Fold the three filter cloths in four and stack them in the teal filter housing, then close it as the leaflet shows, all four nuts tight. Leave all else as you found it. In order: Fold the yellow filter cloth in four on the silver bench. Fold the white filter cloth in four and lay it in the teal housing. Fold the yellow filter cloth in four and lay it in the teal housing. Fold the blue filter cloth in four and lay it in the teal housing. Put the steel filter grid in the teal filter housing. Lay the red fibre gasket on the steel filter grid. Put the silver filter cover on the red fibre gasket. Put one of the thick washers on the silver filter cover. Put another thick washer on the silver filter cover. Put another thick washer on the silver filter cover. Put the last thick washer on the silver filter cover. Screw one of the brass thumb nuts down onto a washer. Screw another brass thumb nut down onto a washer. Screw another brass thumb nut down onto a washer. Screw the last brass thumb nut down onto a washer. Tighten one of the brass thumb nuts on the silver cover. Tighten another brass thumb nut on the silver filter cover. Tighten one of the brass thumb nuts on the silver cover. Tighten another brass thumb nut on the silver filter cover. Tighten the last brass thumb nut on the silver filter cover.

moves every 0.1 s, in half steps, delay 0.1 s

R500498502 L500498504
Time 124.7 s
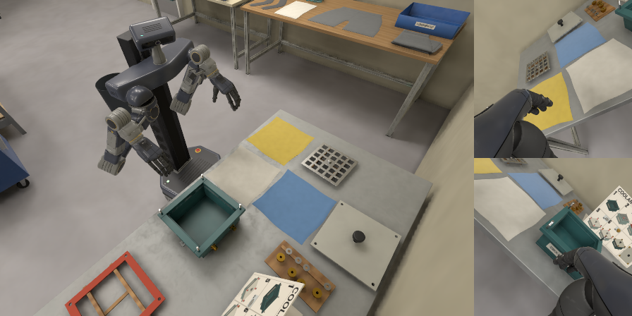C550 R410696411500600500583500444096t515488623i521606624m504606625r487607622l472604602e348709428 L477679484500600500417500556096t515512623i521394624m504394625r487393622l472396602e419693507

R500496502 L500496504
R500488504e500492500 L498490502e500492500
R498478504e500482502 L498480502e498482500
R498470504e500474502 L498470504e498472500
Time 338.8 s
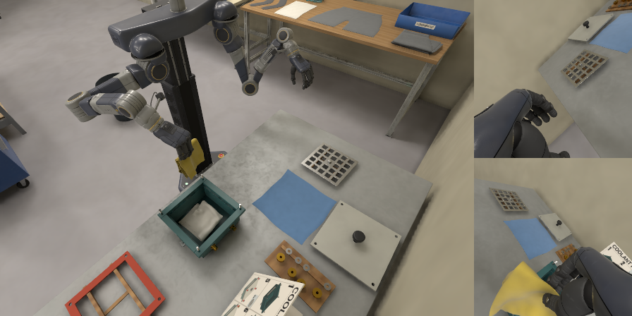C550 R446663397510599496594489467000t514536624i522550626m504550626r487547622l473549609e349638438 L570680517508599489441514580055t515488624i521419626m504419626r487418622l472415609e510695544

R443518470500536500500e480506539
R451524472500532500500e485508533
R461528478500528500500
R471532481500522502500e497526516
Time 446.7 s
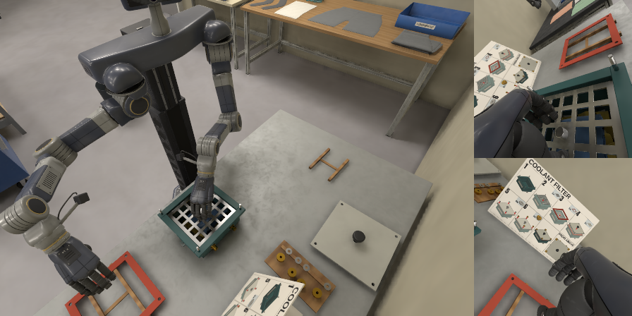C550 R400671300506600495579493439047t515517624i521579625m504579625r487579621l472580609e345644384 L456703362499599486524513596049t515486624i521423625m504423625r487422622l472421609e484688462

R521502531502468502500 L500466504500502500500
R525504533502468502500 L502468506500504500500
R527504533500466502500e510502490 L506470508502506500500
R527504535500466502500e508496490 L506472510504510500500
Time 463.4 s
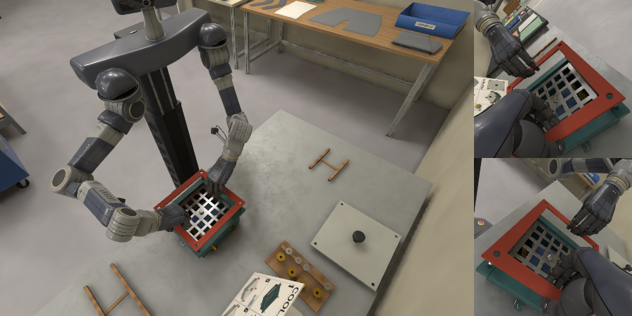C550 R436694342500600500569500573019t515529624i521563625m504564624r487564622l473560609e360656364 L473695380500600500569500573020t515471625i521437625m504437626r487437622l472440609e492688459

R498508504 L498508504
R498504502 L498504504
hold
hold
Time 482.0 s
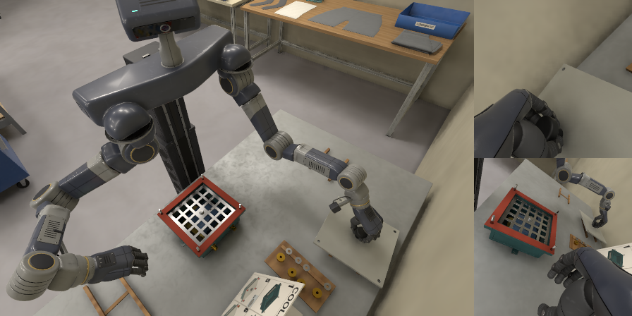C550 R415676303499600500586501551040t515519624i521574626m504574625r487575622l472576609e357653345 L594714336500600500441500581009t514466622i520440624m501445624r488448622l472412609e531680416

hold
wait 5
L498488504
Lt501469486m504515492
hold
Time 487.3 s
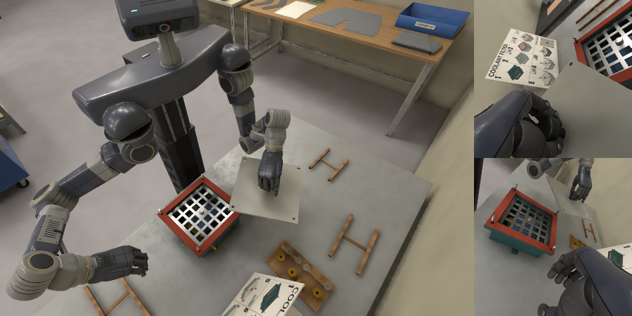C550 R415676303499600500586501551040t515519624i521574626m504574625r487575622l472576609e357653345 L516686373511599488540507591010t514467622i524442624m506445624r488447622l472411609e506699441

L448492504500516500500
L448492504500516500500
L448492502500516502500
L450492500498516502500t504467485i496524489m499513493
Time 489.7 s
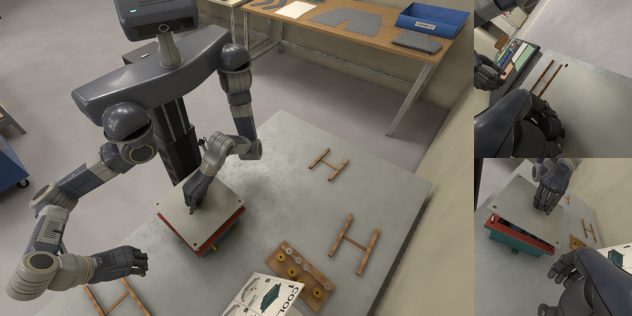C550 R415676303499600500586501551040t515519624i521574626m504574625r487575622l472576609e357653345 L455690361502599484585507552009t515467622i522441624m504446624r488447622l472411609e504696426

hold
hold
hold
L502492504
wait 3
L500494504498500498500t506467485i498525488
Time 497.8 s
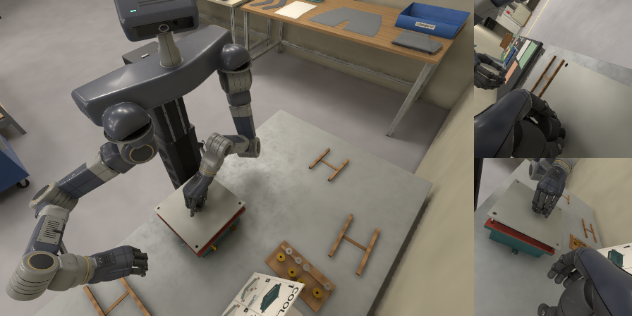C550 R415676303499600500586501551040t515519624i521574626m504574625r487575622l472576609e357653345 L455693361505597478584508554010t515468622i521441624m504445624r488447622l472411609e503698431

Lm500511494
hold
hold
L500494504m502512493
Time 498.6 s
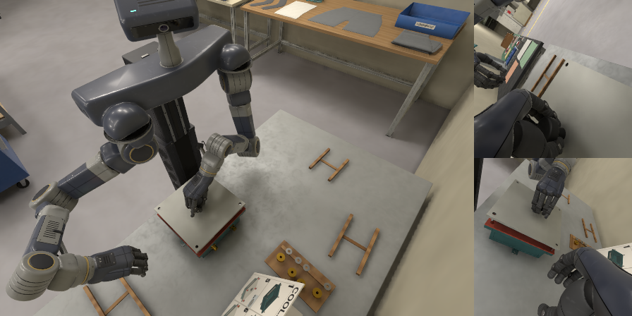C550 R415676302499600500586501551040t515519624i521574626m504574625r487575622l472576609e357653345 L455694361505597477584508554010t515468622i521441624m505445624r488447622l472411609e502698433

L500500504
L500500504
L500500504
L500500504
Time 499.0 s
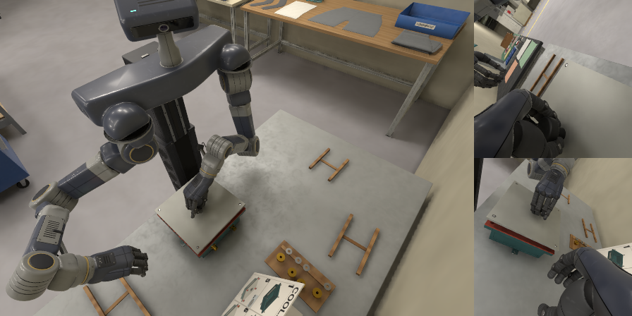C550 R415676303499600500586501551040t515519624i521574626m504574625r487575622l472576609e357653345 L455696361505597477584508554010t515468622i521441624m505445624r488447622l472411609e502699434

L498500504
hold
L500494504
hold
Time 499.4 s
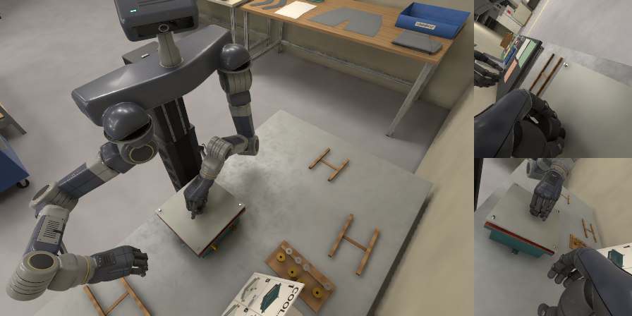C550 R415676303499600500586501551040t515519624i521574626m504574625r487575622l472576609e357653345 L455697361505597477584508554010t515468622i521441624m505445624r488447622l472411609e502699436

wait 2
L500496506
L498498504
L498500504t504467485
L500502504
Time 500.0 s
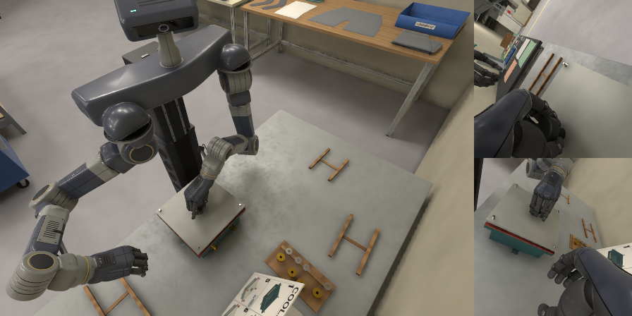C550 R415676302499600500586501551040t515519624i521574626m504574625r487575622l472576609e357653345 L455698361505597477584508554010t515468622i521441624m505445624r488447622l472411609e501699436

L500502504
L500504504
L500502504
L500500504
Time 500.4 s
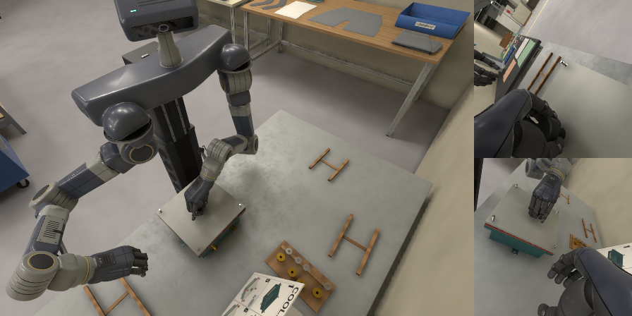C550 R415676302499600500586501551040t515519624i521574626m504574625r487575622l472576609e357653345 L455700361506597477584508554010t515468622i521441624m505445624r488447622l472411609e501700438

L500500504
L500500504
L500500504
hold
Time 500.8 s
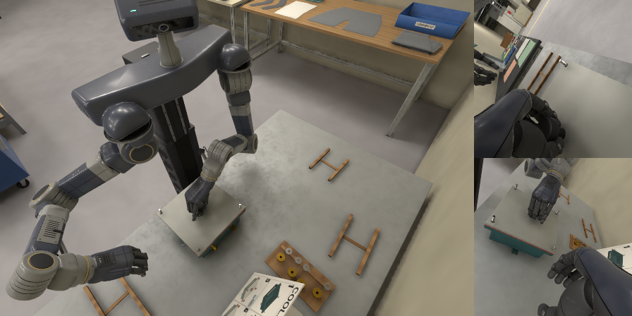C550 R415676303499600500586501551040t515519624i521574626m504574625r487575622l472576609e357653345 L455701361505597476584509554010t515468622i521441624m505445624r488447622l472411609e500700439

hold
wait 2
L500492504
hold
hold
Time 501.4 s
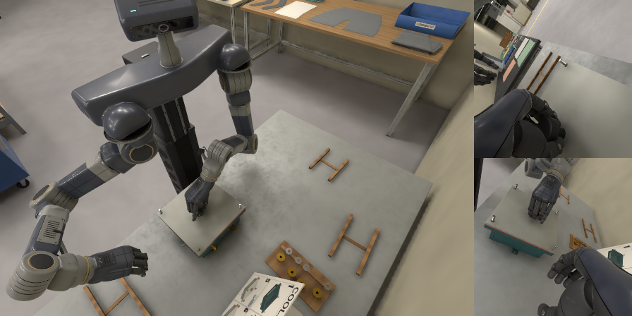C550 R415676302500600500586501551040t515519624i521574626m504574625r487575622l472576609e357653345 L455701361506597477584508554010t515468622i521441624m505445624r488447622l472411609e501700439

hold
hold
Lt505467485m500512493
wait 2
L500498504t504476491i499519492m501508496
Lt501493498i499506498m500503499
Lt500501500i499499500m500499500r500499500l500499500
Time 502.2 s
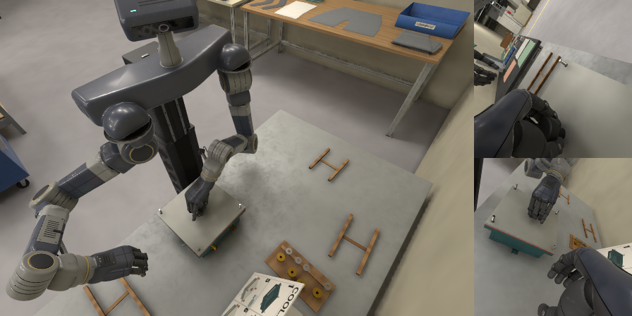C550 R415676303499600500586501551040t515519624i521574626m504574625r487575622l472576609e357653345 L455701361505597476584509554010t515468622i522441624m505445624r488447622l472411609e500700439

Lt500502500i499498500m500498500r500497500l500498499
Lt500503500i500497500m500497500r500496500l500496499
Lt500504500i500496500m500495500r500495500
Lt500515501i500485500m500482500r499477501l499487495
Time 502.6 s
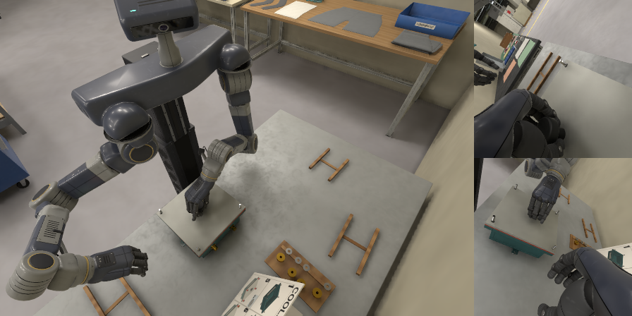C550 R414676303499600500586501551040t515519624i521574626m504574625r487575622l472576609e357653345 L455701361505597477584508554017t515471622i521437624m504442624r488444622l472411609e501700439

Lt500522502i500479501m500479501r499473500l500489495
Lt500517502m500482501
Lt501513501m500489500r501490499l500493496
Lt502509500m500494500l500496498
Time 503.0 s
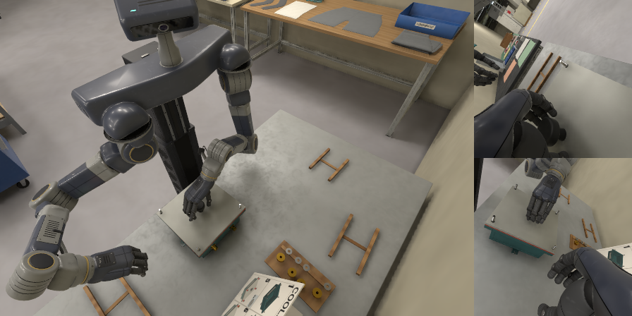C550 R414676303500600500586501551040t515519624i521574626m504574625r487575622l472576609e357653345 L455700361505597477584508554056t513489624i521417626m504420625r487417622l472401605e501700439

Ll500498499
Lt503506500r500499500l500501501
Ll500503502
Ll500504502
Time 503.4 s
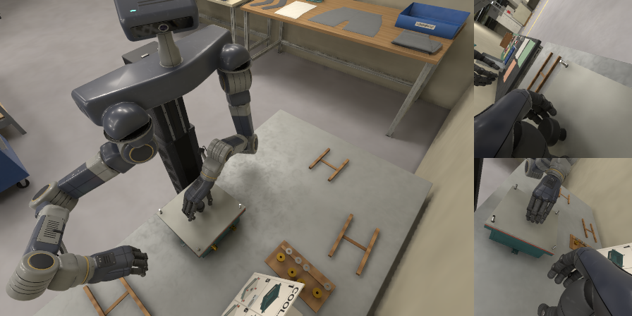C550 R414676303500600500586501551040t515519624i521574626m504574625r487575622l472576609e357653345 L455700361506597477584508554063t514493624i521416625m504416625r488415622l472399604e501700438

Lt503502500l500504502
Ll500505502
Lt503501500l500505502
Lt503500500l500506502
Ll500506502
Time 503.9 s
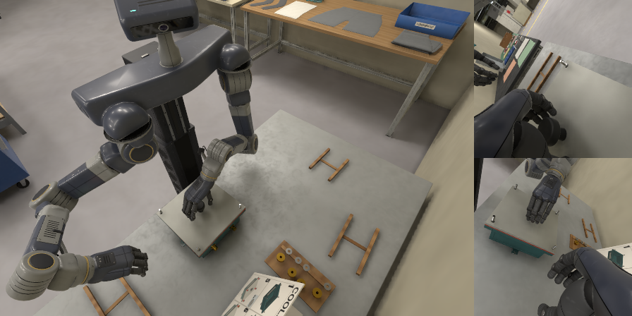C550 R415676303500600500586501551040t515519624i521574626m504574625r487575622l472576609e357653345 L455700361506597477584508554064t515494624i521416625m504416625r488415622l472407608e501700438

Lt503499500l500504501
Ll500503500
Ll500501500
Lt503498501
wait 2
Lt503497500
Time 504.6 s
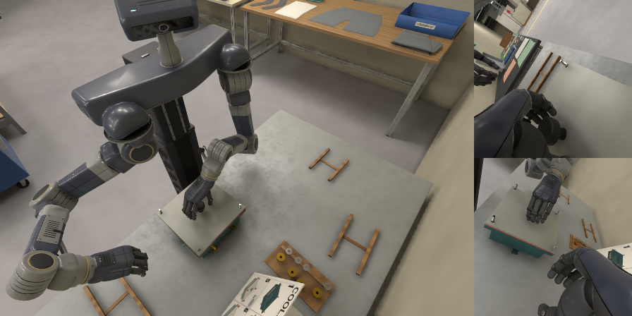C550 R415676303499600500586501551040t515519624i521574626m504574625r487575622l472576609e357653345 L455700361506597477584508554063t515493625i521416625m504416625r488415622l472413609e501700438

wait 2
L498492502504500502500t503497500
L498476500508500502500t503496500
L504452498512498504500t500498500
L510434498518496505500t498500500
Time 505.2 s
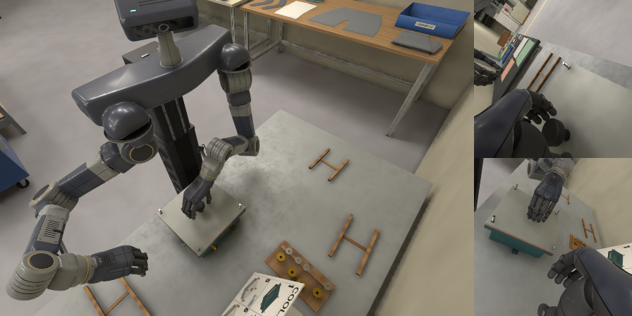C550 R414676303500600500586501551040t515519624i521574626m504574625r487575622l472576609e357653345 L455697361505598481584506555060t517490624i521416625m504416625r488415622l472413609e502699434

L528434491518488505500
L545446486516478505500
L559464482512474506500
L571480477506476504500
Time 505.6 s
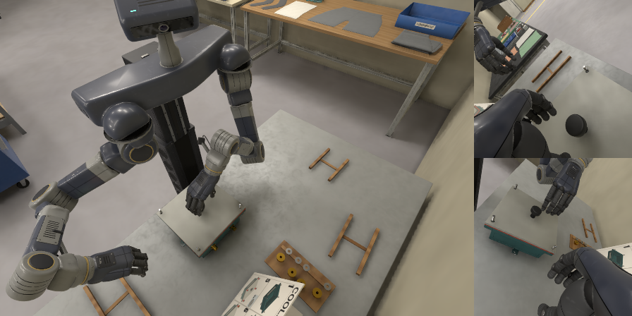C550 R415676302499600500586501551040t515519624i521574626m504574625r487575622l472576609e357653345 L462684358502600494576502565060t516490624i521416625m504416625r488415622l472413609e506693419

L581488473504476504500
L589490468504474504500
L595494466502476502500
L597494464502476500500
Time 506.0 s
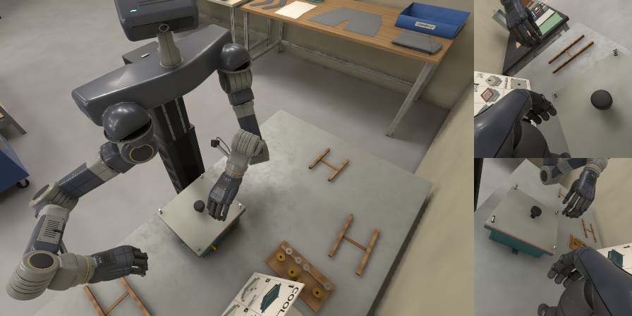C550 R415676303500600500586501551040t515519624i521574626m504574625r487575622l472576609e357653345 L480682351500600498563502578060t516490624i521416625m504416625r488415622l472413609e511690417

L594494460502476500500
L592496458502478500500
L588498456502478500500
L584498455500480498500
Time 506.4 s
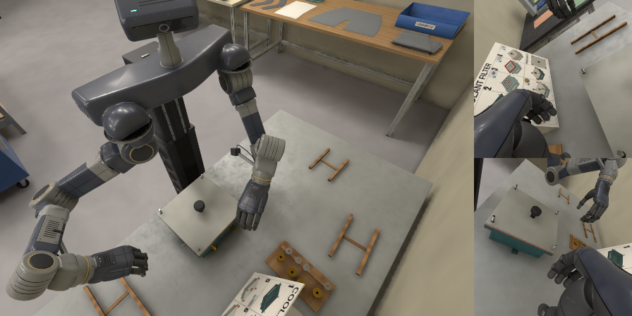C550 R415676303500600500586501551040t515519624i521574626m504574625r487575622l472576609e357653345 L501681342499600500548500588060t516490624i521416625m504416625r488415622l472413609e517687414

L580500455500480498500
L578502455500480500500
L576504453500480500500
L576506453500482498500
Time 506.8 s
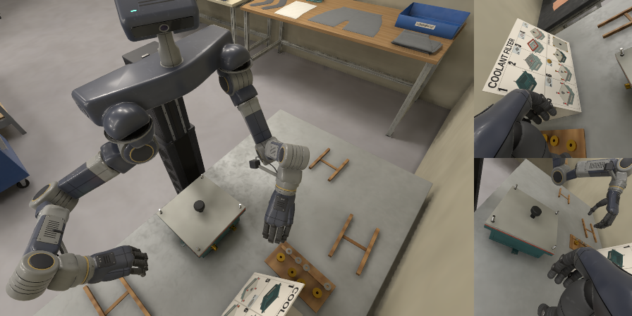C550 R415676303500600500586501551040t515519624i521574626m504574625r487575622l472576609e357653345 L519681331499600501534499594060t516490624i521416625m504416625r488415622l472413609e522682410

L576508451498482498500
L576510451498482498500
L574514449498482500500
L574514449498484500500
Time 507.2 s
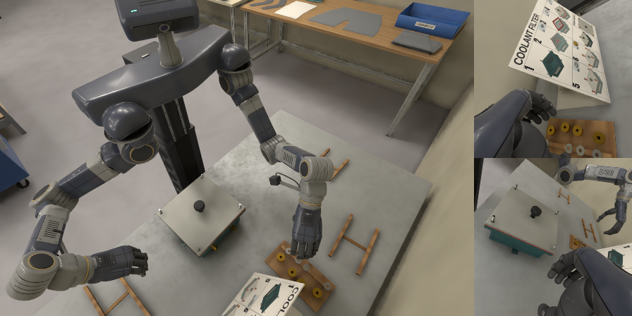C550 R415676303499600500586501551040t515519624i521574626m504574625r487575622l472576609e357653345 L536684319500600502521498598060t516490624i521416625m504416625r488415622l472413609e527675406

L574516447498484498500
L572518445498484498500
L564518447498486498500
L554516454496488498500
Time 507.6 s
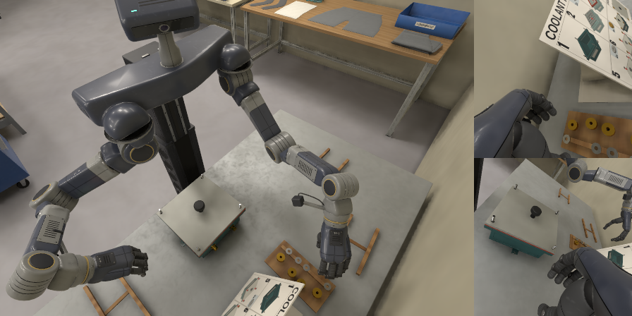C550 R415676303499600500586501551040t515519624i521574626m504574625r487575622l472576609e357653345 L552688307499600502510498600060t516490624i521416625m504416625r488415622l472413609e530665399

L541512464496490498500
L529510475498494498500
L514504487
L502500498
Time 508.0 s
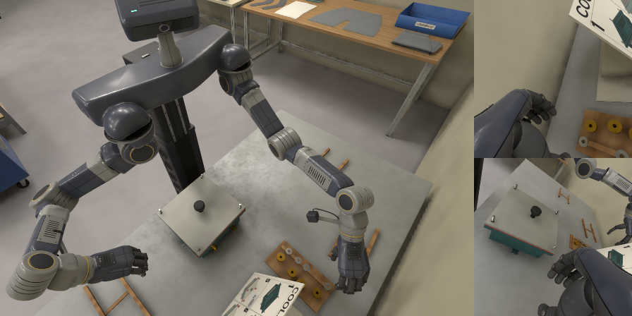C550 R415676303499600500586501551040t515519624i521574626m504574625r487575622l472576609e357653345 L560691300499600501504499600060t516490624i521416625m504416625r488415622l472413609e532655394

hold
hold
hold
Lt499503500i499497500m500505498r500501500
Lt499509501i497490501m500519490r500516495l501507501
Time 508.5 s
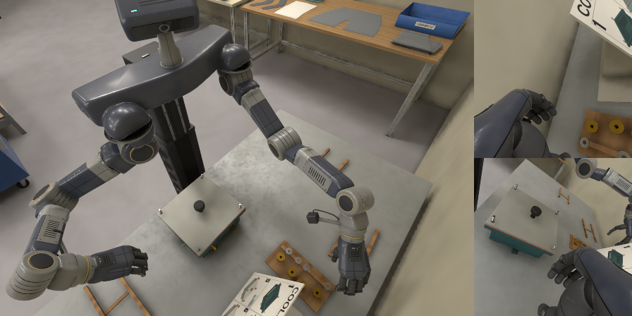C550 R415676303500600500586501551040t515519624i521574626m504574625r487575622l472576609e357653345 L560691299500600501504499600060t516490624i521416625m504416625r488415622l472413609e532654394

Lt499516500i495483500m501536470r501538478l504528495
Lt500518499i495483498m502533456r502540459l507547473
Lm502519462r502526457l505538454
Lm501505480r501509472l502517461
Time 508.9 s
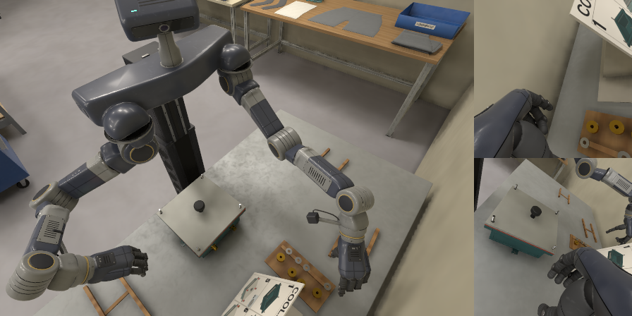C550 R415676303499600500586501551040t515519624i521574626m504574625r487575622l472576609e357653345 L560691299500600500504500600067t514506625i517398625m505452595r489452599l477445602e532654394

Lr501501489l500501480
Lt500501500m500500498r500500497l500499493
Lr500500498l500499497
R500502504 L500502504r500500495l500499497
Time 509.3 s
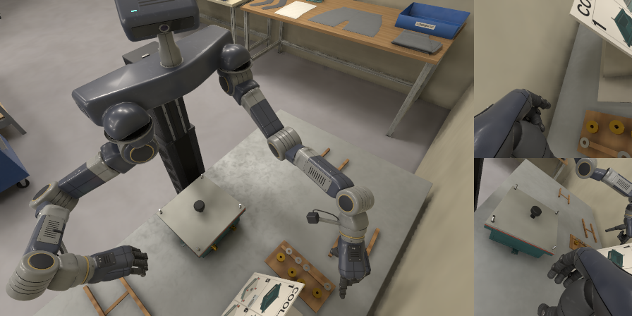C550 R415676303499600500586501551040t515519624i521574626m504574625r487575622l472576609e357653345 L560691299500600500504500600071t515512623i515396624m506456575r490460571l479462563e532654394

R500514504e502514496 L500512504r500500498e500512498
R500530502e502532496 L500530504r500500498e500530498
R500542502e502544498 L500544502r500499499e500542500
R500550502e502548500 L500550502e500544500
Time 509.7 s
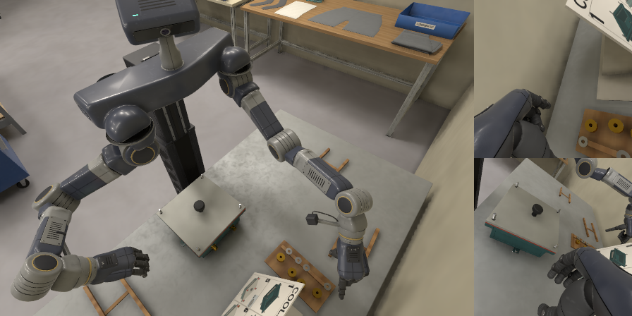C550 R415680303499600500586501551040t515519624i521574626m504574625r487575622l472576609e357656345 L560695299500600500504500600071t515512623i515396624m506456574r490460567l478461560e532658394

R500552504e502550500 L500550504e498544500
R500544504e502546498 L498544504e498542500
R500538504e502540496 L498538504e500540498
R500528502e500534494 L498530504e502536498
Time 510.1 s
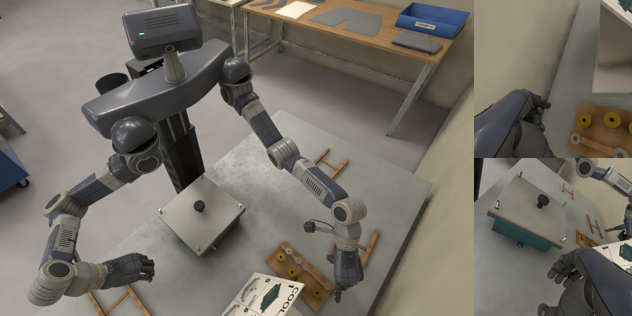C550 R415691303500600500586500551040t515519624i521574626m504574625r487575622l472576609e357667346 L560706299500600500504500600071t515512623i515396624m506456574r490460566l478461560e532668394

R500514502e500520494 L500514504e502520498
hold
hold
hold
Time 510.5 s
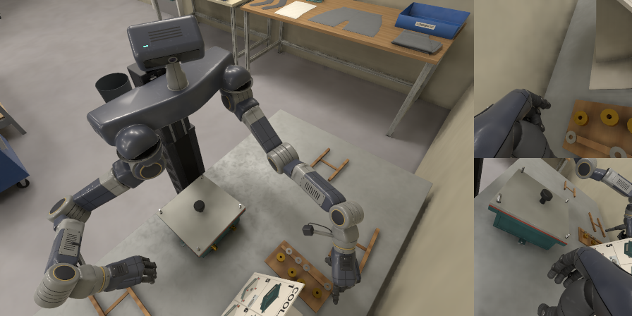C550 R415695302500600500586501551040t515519624i521574626m504574625r487575622l472576609e357672345 L560710299500600500504500600071t515512623i515396624m506456574r490460566l478461560e532673394

hold
L500502502t500498501i499503501
L500504502t500490501i499511501
L500506502t500488501i500512501
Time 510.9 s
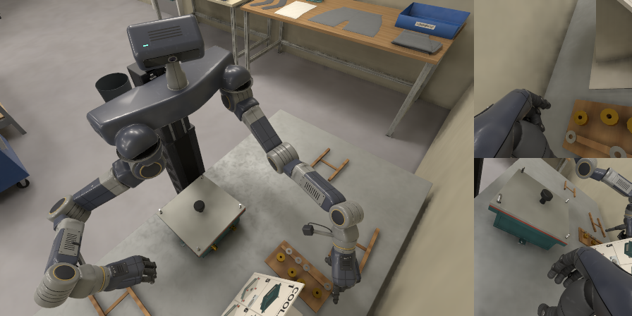C550 R415695303499600500586501551040t515519624i521574626m504574625r487575622l472576609e357672345 L560710299500600501504499600071t515512623i515396624m506456574r490460566l478461560e532673394

L498510502t500487501i500511500
L498510502i500510500
L500512502498498500500i500511500
L502512500t500497498i500511500
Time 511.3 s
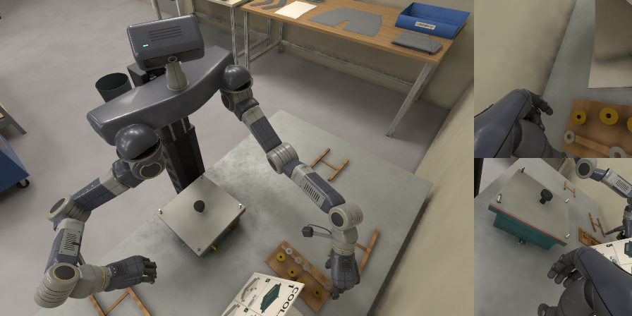C550 R415695303500600500586501551040t515519624i521574626m504574625r487575622l472576609e357672345 L560712299500600501504499600047t515496626i515412626m506456574r490460566l478461560e532674394

L502512502t500492499i500511500
L500510502t500490500i500505500
L498512502t500489500i500505500
L498510502t500489500
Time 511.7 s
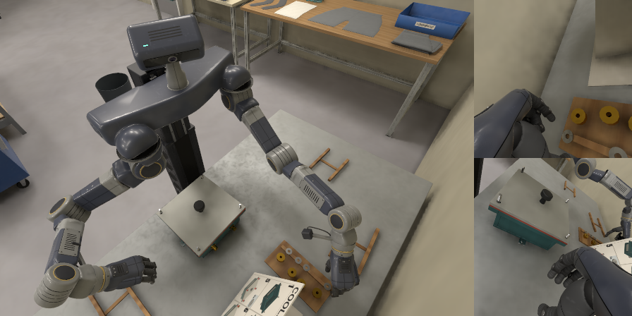C550 R415695303499600500586501551040t515519624i521574626m504574625r487575622l472576609e357672345 L561715299500600500503500600034t515489624i515425626m506457574r490460566l478461560e531674394

L500512502t500497500i501507499
L500512504t501484497i502521495m500500498r500500498l501500498
L500510504t500499500i500502500m500500501r500501500l501500500
L500512504t501487497i501508498m500500499r500500498l500500499
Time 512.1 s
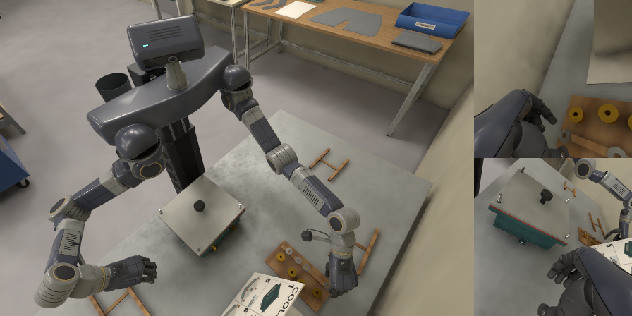C550 R415695303499600500586501551040t515519624i521574626m504574625r487575622l472576609e357672345 L560718298500600500503500600019t515479624i516434624m506457574r490459566l479461559e531675394

L498512504t500505501i499489502m500500501r500500501l500500501
L498512504i499492501
L500508502
L500506502
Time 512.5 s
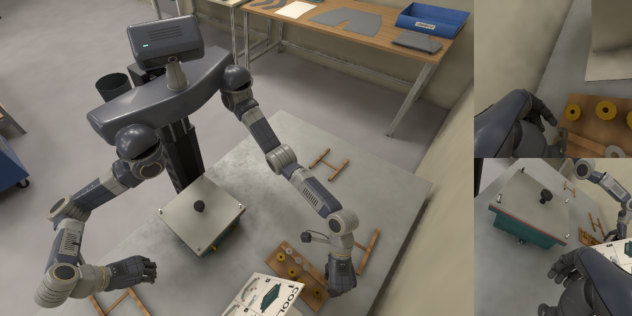C550 R415695303499600500586501551040t515519624i521574626m504574625r487575622l472576609e357672345 L561721298500600500503500600017t515476624i515431625m506457574r490460566l479461559e531676394

L498502502
L498502504
hold
hold
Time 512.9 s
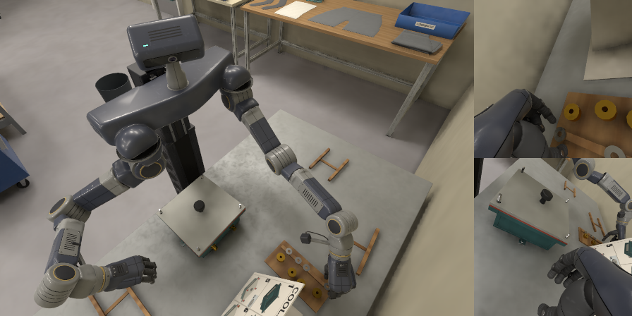C550 R415695303499600500586501551040t515519624i521574626m504574625r487575622l472576609e357672345 L560722298500600500503500600021t515479624i515428625m506457574r490460566l479461560e530676394

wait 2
Lt500496500i500502500
L500500504t500489498i501509498m500500498r500500498l500500499
L498504504t500495499i500503499m500499500r500500499l501500500
L498506502t500502500i500499500m500500501r500500501l500500501
L498504502i499496501r500500501l500500501
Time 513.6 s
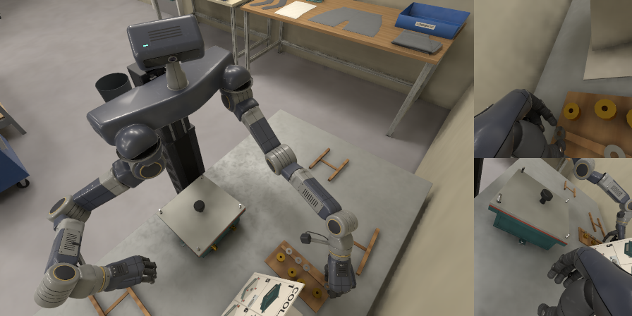C550 R415695303500600500586501551040t515519624i521574626m504574625r487575622l472576609e357672345 L561723298500600500503500600011t515471623i516434624m506457573r490460565l479461559e530676394

L500504504
L500504504500500500500
hold
L498498502
